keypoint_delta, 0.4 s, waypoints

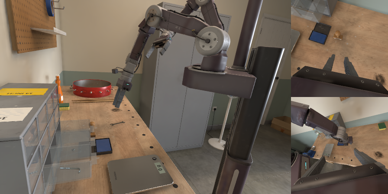R 56 33 1011, -40 66 -64, -67 26 69, 110. L -136 318 857, -27 94 -20, -42 7 90, 36. Camera 467, 3 29 96, 100 -9 0

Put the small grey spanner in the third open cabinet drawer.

R500500501499500499499500499 L527627574458478471477486483
